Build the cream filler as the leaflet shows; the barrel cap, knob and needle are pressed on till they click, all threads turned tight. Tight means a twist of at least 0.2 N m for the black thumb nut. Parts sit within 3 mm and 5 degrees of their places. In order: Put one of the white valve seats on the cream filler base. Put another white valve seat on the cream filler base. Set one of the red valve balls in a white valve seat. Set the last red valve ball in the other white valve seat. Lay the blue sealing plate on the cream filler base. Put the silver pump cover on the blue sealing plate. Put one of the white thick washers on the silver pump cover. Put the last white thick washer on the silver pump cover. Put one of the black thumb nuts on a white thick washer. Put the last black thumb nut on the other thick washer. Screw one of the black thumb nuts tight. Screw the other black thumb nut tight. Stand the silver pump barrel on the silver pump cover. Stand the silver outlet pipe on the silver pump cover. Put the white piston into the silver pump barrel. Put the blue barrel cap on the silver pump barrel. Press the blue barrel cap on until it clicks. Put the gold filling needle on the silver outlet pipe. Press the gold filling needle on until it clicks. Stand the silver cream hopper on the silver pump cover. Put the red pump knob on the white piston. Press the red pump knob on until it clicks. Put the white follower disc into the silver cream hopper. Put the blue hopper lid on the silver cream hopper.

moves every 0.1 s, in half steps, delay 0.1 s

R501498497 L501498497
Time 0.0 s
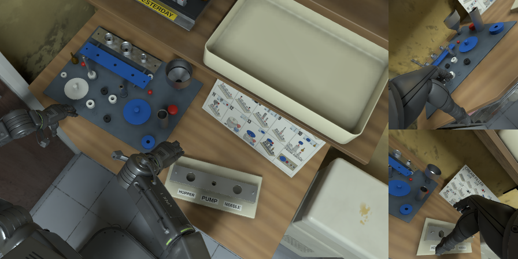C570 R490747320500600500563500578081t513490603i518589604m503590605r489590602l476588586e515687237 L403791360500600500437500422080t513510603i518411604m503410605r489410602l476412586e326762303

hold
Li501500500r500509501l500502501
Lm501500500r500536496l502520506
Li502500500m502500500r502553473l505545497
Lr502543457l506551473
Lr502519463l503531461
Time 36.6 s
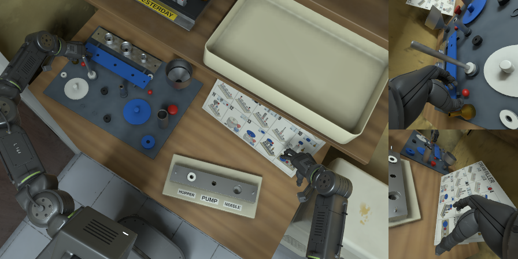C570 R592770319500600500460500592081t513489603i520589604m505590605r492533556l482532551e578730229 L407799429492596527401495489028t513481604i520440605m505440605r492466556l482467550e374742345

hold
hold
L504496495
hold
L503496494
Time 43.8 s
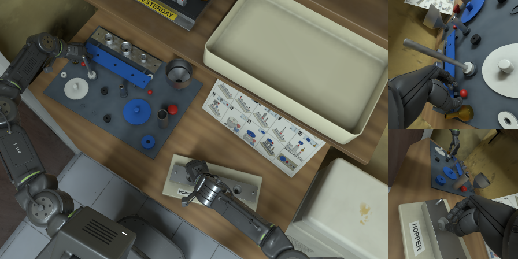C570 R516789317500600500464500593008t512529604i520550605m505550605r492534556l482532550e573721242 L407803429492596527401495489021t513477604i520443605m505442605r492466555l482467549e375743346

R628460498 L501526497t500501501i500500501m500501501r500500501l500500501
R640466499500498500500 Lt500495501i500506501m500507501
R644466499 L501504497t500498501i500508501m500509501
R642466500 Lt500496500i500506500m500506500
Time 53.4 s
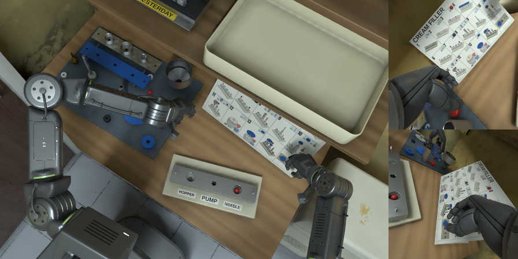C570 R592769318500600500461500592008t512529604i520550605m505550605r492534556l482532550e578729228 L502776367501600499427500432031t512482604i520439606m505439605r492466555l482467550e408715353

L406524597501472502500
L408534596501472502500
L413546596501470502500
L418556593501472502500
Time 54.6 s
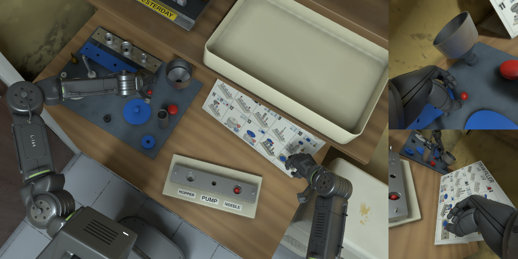C570 R592769318500600500461500592008t512529604i520550605m505550605r492534556l482532550e578729228 L473799401500600500452500413031t512482604i520439606m505439605r492466555l482467550e393733354

hold
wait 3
L500498496
hold
L500498496
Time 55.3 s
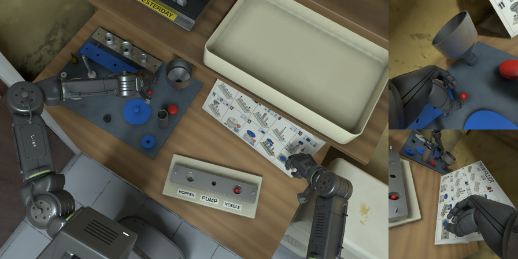C570 R592769318500600500461500592008t512529604i520550605m505550605r492534556l482532550e578729228 L473799401500600500451500413031t512482604i520439606m505439605r492466555l482467550e393733354

hold
hold
L501514497
L501530497499500503500t500499500i500502500m500502500
L501540497t501496499i500503499m500503499
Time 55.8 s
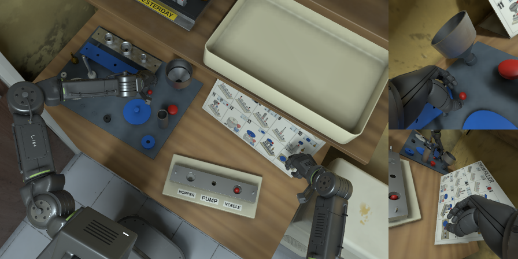C570 R592769318500600500461500592008t512529604i520550605m505550605r492534556l482532550e578729228 L474801400500600500452500413030t512482604i520439606m505439605r492466555l482467550e394734355

L499538498t500498500i500503500m500502500
L499528498t500494500i500507500m500507500
L498516496t500491500i500511500m500511500
Lt500490501i500505500m500505500
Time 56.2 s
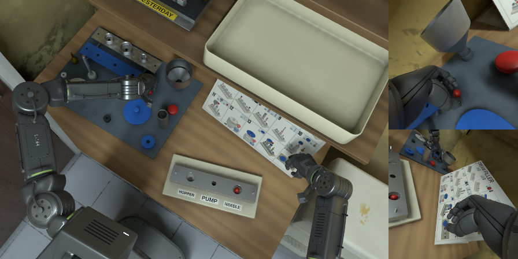C570 R592769318500600500461500592008t512529604i520550605m505550605r492534556l482532550e578729228 L474807400499600499452499413017t513476604i520447605m505447605r492466555l482467550e395736355

Lt500498501i500505500m500505500
Lt500499499i499501499m500502499
Lt501494497i499504499m500505498r500500498l500500498
Lt501489496i499504498m499505497l501500498
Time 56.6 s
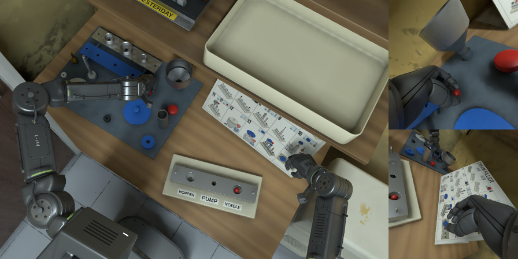C570 R592769318500600500461500592008t512529604i520550605m505550605r492534556l482532550e578729228 L474807400499600499452499413014t513476605i520450605m506449605r492466555l482467550e395736355

Lt501493497i500502499m500503498r500500497l501500498
L498484496t500494498m500503499l501500498
L501460493r500500498
L508432477r500500498l500500498
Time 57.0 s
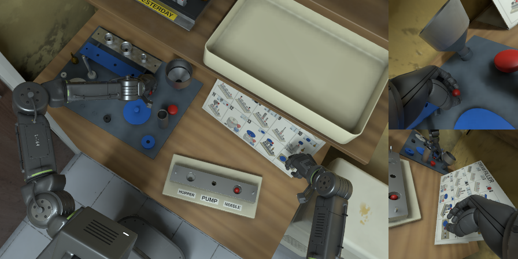C570 R592769318500600500461500592008t512529604i520550605m505550605r492534556l482532550e578729228 L474805400499600499451499413013t513475604i520450605m506448605r492466552l483467547e395735355

L518412452e495466494
L531402430m500504498r500500498l500500498e499458494
L537400415t500492498i499503499m499505498r500499498e506454495
L541406406500500500500t500491498i499504499l500499498e516454496
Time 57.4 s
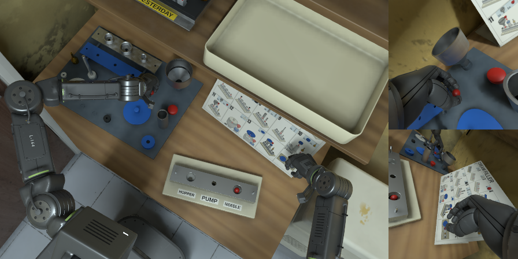C570 R592769318500600500461500592008t512529604i520550605m505550605r492534556l482532550e578729228 L478790391500600500452500412013t513475604i520450605m505448605r492466549l482467545e394729354

L543414398t500490497m500506498r500499498e526454498
L548434389m500506498e538454500
L553456382i499505499r500499499l500499499
L556480375
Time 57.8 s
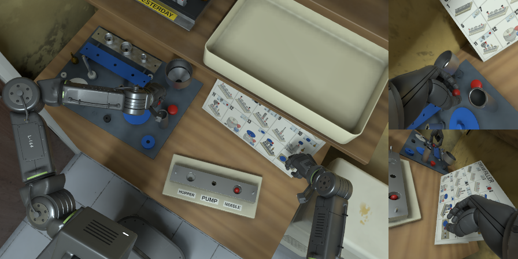C570 R592769318500600500461500592008t512529604i520550605m505550605r492534556l482532550e578729228 L486778373500600500452500412012t513474604i520450605m505448605r492465548l482466543e399722354

L560498373e587454502
L560512373e603440493
L558522374e616434484
L559528376e626434472
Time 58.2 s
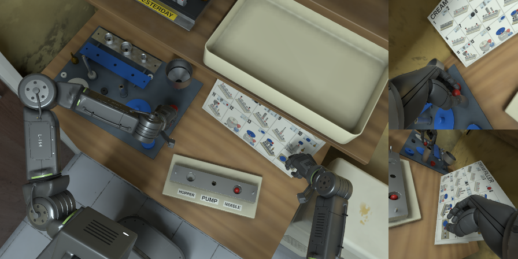C570 R592769318500600500461500592008t512529604i520550605m505550605r492534556l482532550e578729228 L496779353499600500452500412012t513474604i520450605m505449605r492465547l482465543e414713353

L557530377e635438460
L557530377e639448450
L557530377e638456441
L554536383e635470434
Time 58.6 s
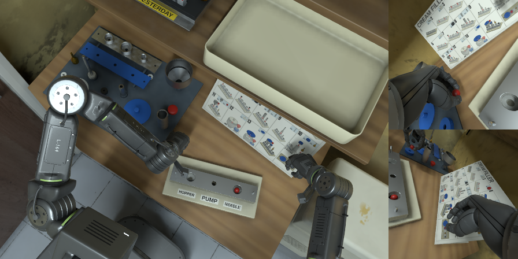C570 R592770318500600500461500592008t512529604i520550605m505550605r492534556l482532550e578729228 L506784332499600500452500412012t513474604i520450605m505449605r492465547l482465543e437704345

L549542395e622492440
L535548421e598514458
L520552453e567528481
L508544480
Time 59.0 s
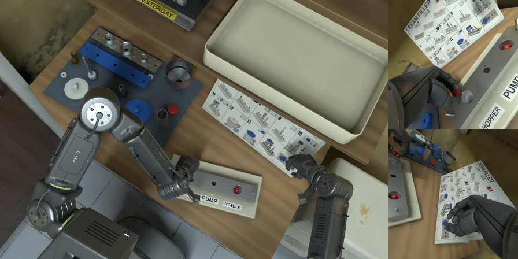C570 R592770318500600500461500592008t512529604i520550605m505550605r492534556l482532550e578729228 L513792318499600500452500412012t513474604i520450605m505449605r492465547l482465543e455704337

Lt500492498i500503499r499499499
Lt500494499i500502499m500504498
Lr500499500
Lt500493498
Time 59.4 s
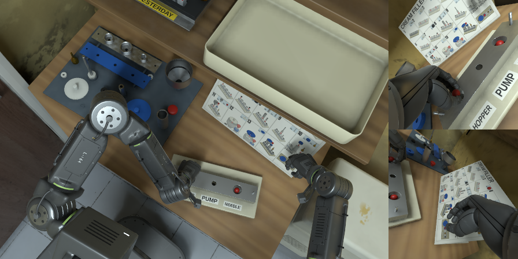C570 R592770318500600500461500592008t512529604i520550605m505550605r492534556l482532550e578729228 L514795317499600500452499412013t512475604i520450605m505449605r491464547l482465543e457706337

hold
L496500500
hold
Lt500497499i500501499m500502499
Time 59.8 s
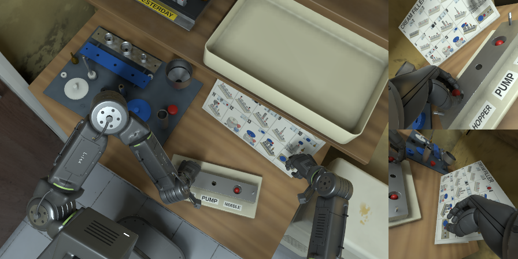C570 R592770318500600500461500592008t512529604i520550605m505550605r492534556l482532550e578729228 L514795317499600500452499412013t512475604i520450605m505448605r492464547l482465543e457706337

L497496499t500500501i500501500m500501500
Lt500501500i500499500m500499500
Lt500501500i500498500m500498500
L497496499t500502499i500497500m500497500
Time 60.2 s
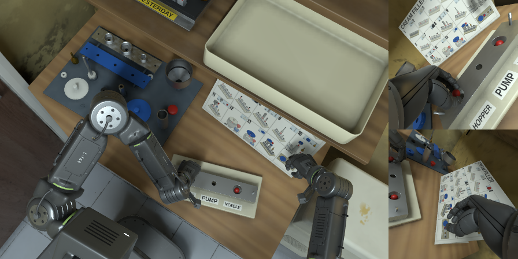C570 R592770318500600500461500592008t512529604i520550605m505550605r492534556l482532550e578729228 L514795317499600500452499412016t512476604i520449605m505447605r492464547l482465543e457706337

Lt500503500i500497500m500497500
L495482503t500505500i500493500m500495500r500500501l500500501
L492458506i500493500m500495500r500500503l500500503
L476442528t500504500i500494500m500495500r500501504l500501502
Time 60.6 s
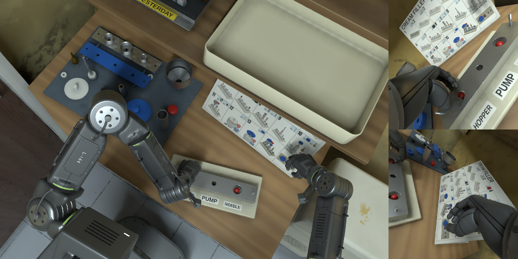C570 R592770318500600500461500592008t512529604i520550605m505550605r492534556l482532550e578729228 L513793318499600500452499412026t512481604i520442605m505442605r492464548l481465544e456704337

L453442561i500496500m500496500r500502506l501502504e406466527
L431450593t500504500i500496500m500496500l500501503e377474537
L420460610m500497500r500501503e361486541
L418466615500502500500t501504500i499496500m500496500l500500501e357500537
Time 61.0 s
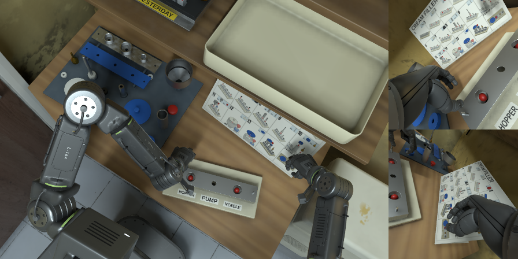C570 R592770318500600500461500592008t512529604i520550605m505550605r492534556l482532550e578729228 L506785328500600500452499413034t512484604i520438605m505437605r492466554l482467548e443700341

L420470619r500500501l501501502e357514533
L422474618t500503500i500496500m500497500e354544536
L424478621m500498500e358564534
L425484623502500499500t500503500i500497500m500497500e362584530
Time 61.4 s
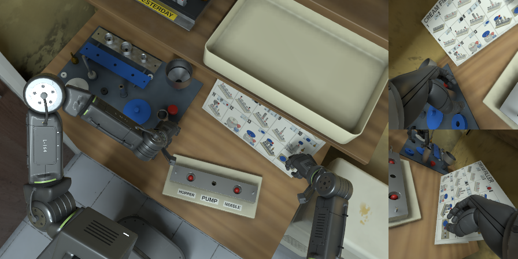C570 R592769318500600500461500592008t512529604i520550605m505550605r492534556l482532550e578729228 L492779350500600499451499413042t513488604i520433605m505433605r492466555l482468550e413705349

L423488624e376586518
L423492624t500504500i500497500m500496500e388584507
L420498623e406576498
L421506621t500504500i500496500m500497500e419572493
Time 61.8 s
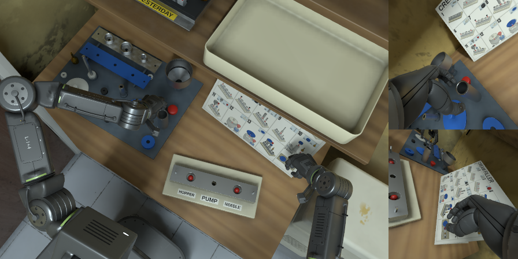C570 R592769318500600500461500592008t512529604i520550605m505550605r492534556l482532550e578729228 L480778371501600499450500413049t512491604i520430605m505429605r492466555l482468550e393719351

L418512620m500498500e431564489
L417518618503502501500t500504500i500496500m500497500
L415522617
L416526614t500503500i500497500m500496500
